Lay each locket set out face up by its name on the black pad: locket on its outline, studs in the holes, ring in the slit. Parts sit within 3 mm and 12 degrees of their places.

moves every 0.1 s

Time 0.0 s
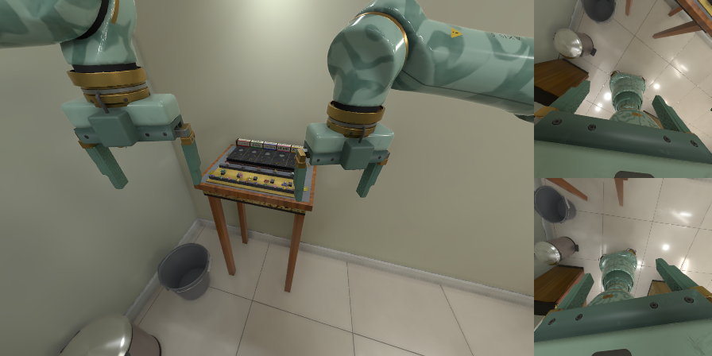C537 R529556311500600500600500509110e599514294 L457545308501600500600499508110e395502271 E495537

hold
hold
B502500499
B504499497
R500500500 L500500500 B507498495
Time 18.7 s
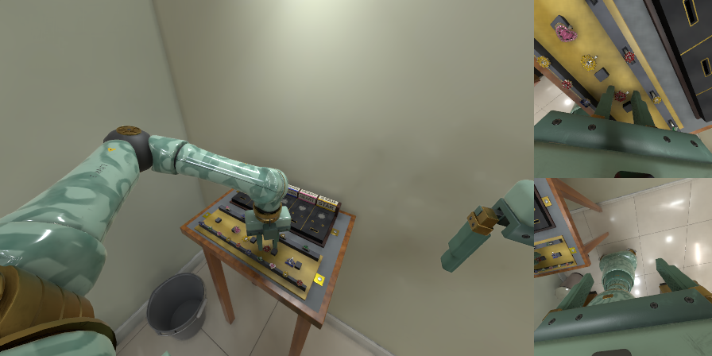C534 R574557276500600500585500447110e618515220 L502612330501600500599499516031e431538334 E532534

L499500500500499500487
hold
L500500500500500500500
L500500499500501500492
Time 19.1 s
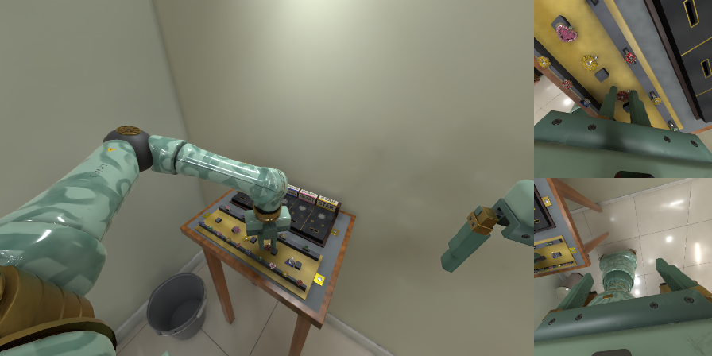C534 R574557276500600500585500447110e618515220 L502612330501600500599499516022e431538334 E532534

hold
L500500499500500500500
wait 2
L499493500
L499486500
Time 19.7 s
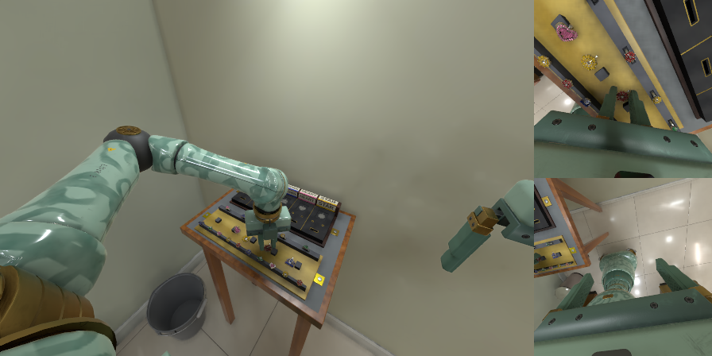C534 R574557276500600500585500447110e618515220 L501611330501600500599499516022e431538334 E532534

L500478501
L499475504500499500500
L496479517
L493487532
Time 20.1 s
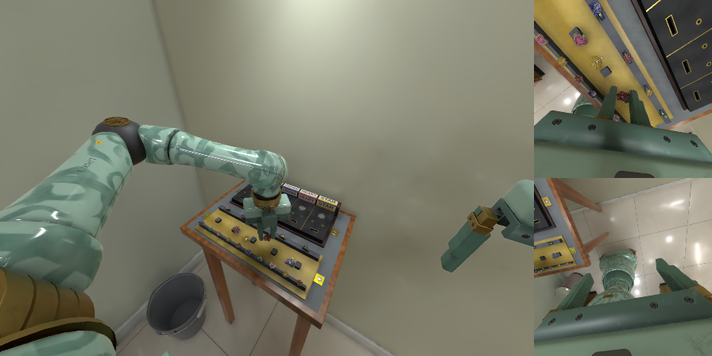C534 R574557276500600500585500447110e618515221 L501602333501600500599499517022e429533333 E532534

L491494544500499500500
L489498551
L489500553500499500500
L488500553
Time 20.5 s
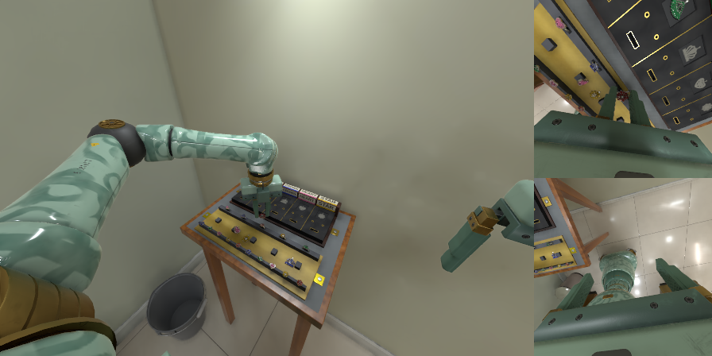C534 R574557276500600500585500447110e618515220 L497601353501600499598499518022e427535333 E532534

L489500554501499500500
L489500554
L489500553501499501500
L489499552
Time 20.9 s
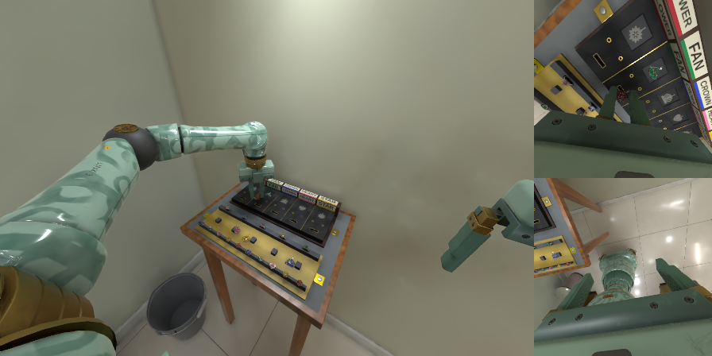C534 R574557276500600500585500447110e618515220 L492601376501600498598499519022e433537335 E532534

L490500548502499500500
L492500541502499500500
L493501532
L496502523
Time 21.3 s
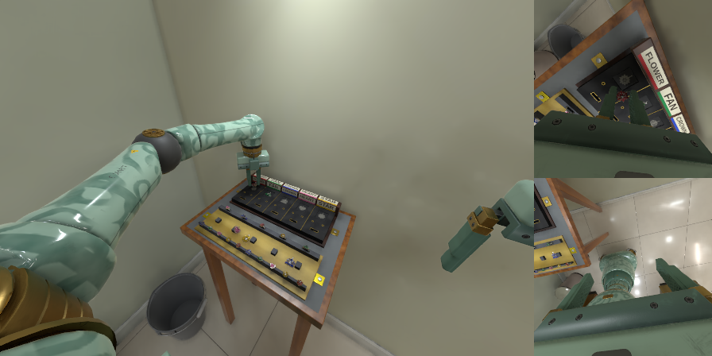C534 R574557276500600500585500447110e618515220 L488601394501600499598499520022e444540336 E532534

L498504512501499500500
L499503504
hold
L500500499
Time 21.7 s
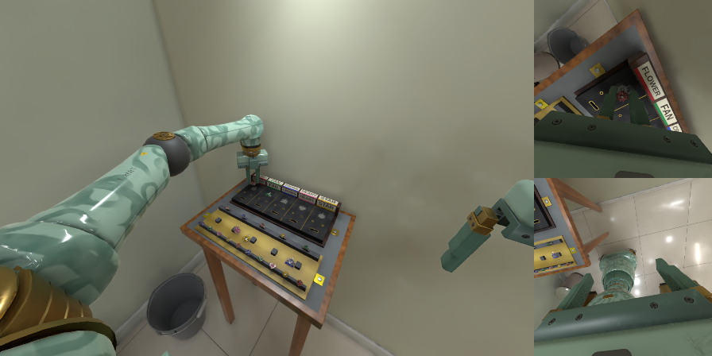C534 R574557276500600500585500447110e618515220 L487602397501600500598499521022e447542336 E532534

hold
hold
hold
L500502499500504500500
L501505499500508500500
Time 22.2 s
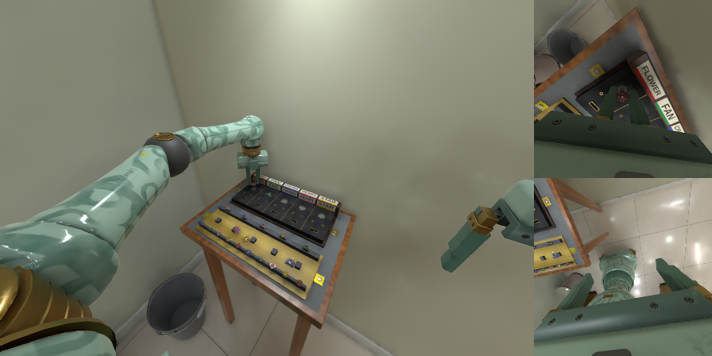C534 R574557276500600500585500447110e618515220 L488603397501600500598499518022e447542336 E532534

L501506499500509500500
L500504499500508500500
L500503499500507500500
L500503499500506500500
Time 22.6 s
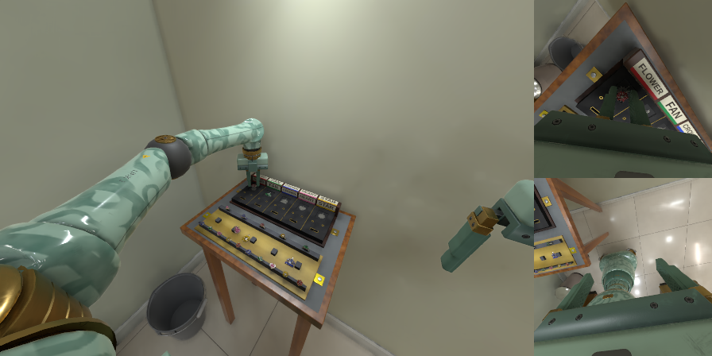C534 R574557276500600500585500447110e618515220 L488605397501600500600499506022e447544336 E532534

L500506499
L500507500
L500506500
L500503500501500500510
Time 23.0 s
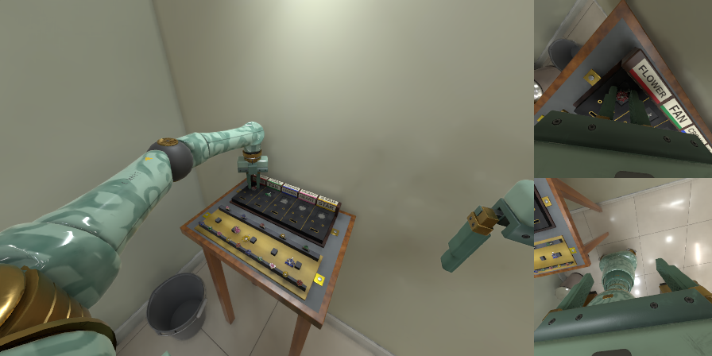C534 R574557276500600500585500447110e618515220 L488608397501600500600499504025e448545336 E532534

L500501499501500500505
hold
hold
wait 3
L499495500
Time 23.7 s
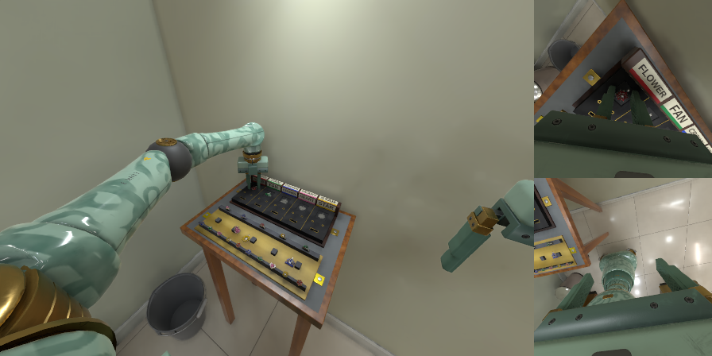C534 R574557276500600500585500447110e618515220 L488608396501600500600499504027e447545336 E532534

L499490499500500500507
L500485493500498500500
L500483485500496500500
L498487473500494500500
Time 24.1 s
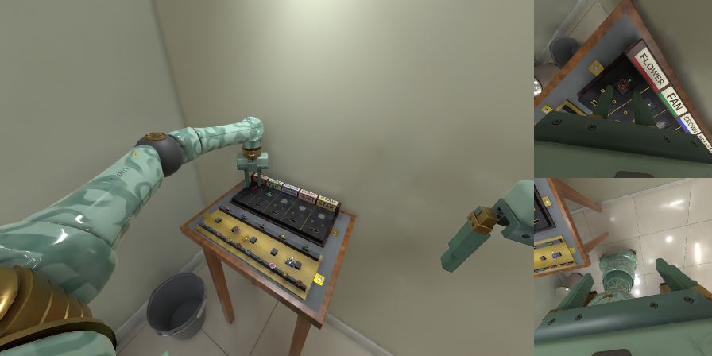C534 R574557276500600500585500447110e618515220 L488602392501600501600499508034e443542336 E532534

L497493462500493500500e465487496
L498498453499492500500
L498500448499491500500
L498500446499491500500
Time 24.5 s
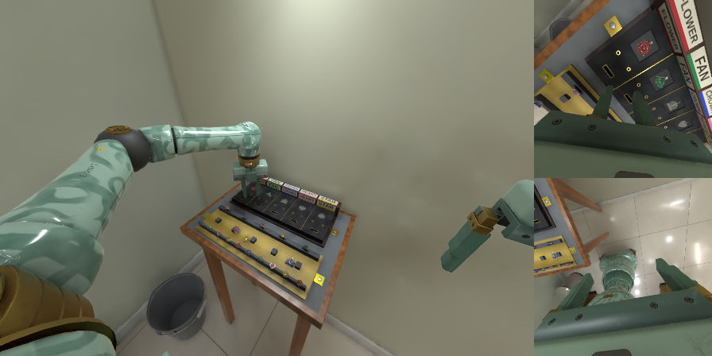C534 R574557276500600500585500447110e618515220 L487601373500600501598499520034e428538334 E532534

L498500446499492499500
L498499446499492499500
L498499447499491500500
L498500451499491500500
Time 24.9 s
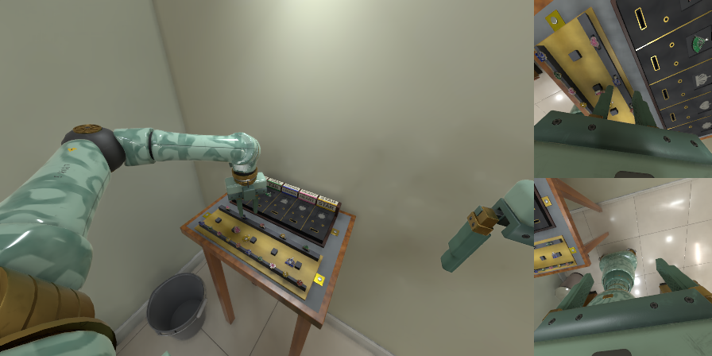C534 R574557276500600500585500447110e618515220 L486601351501600501595499532034e418536330 E532534

L498501458499492500500
L499504468499492500500
L499506478499493500500
L500506489499495500500
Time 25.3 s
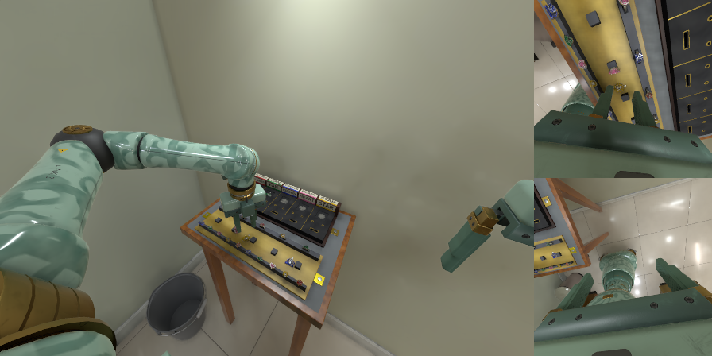C534 R574557276500600500585500447110e618515220 L486603339501600500591499542034e414536328 E532534

L500505496
hold
hold
hold
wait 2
